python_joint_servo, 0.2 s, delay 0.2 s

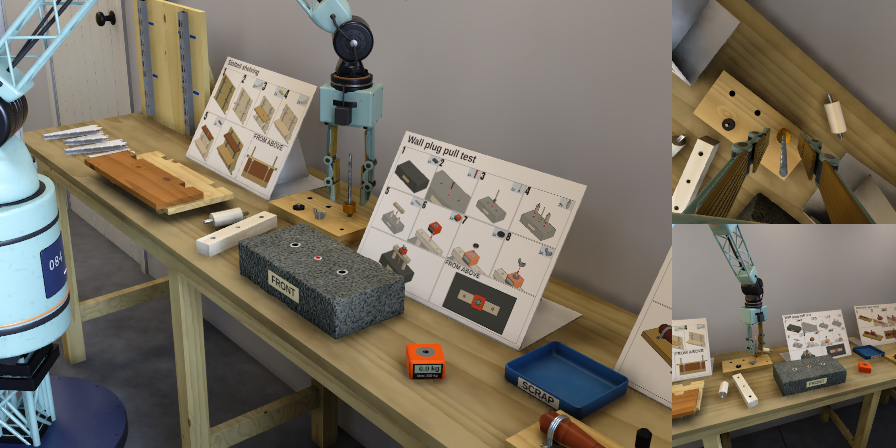R joints -6 38 102 0 40 -67, 796 83 90, 0 0 -100, 96 -29 0, 56. Torso joints 45. Base. Camera 877 -1684 766, -6 92 -39, 100 7 1
arm.servo_j([-0.107, 0.659, 1.784, 0.003, 0.700, -1.173])
arm.gripper.move(0.056)
torso.move(0.045)
base.move(0.000, 0.000, 0.000)

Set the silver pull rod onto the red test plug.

arm.servo_j([-0.108, 0.691, 1.800, 0.004, 0.650, -1.173])
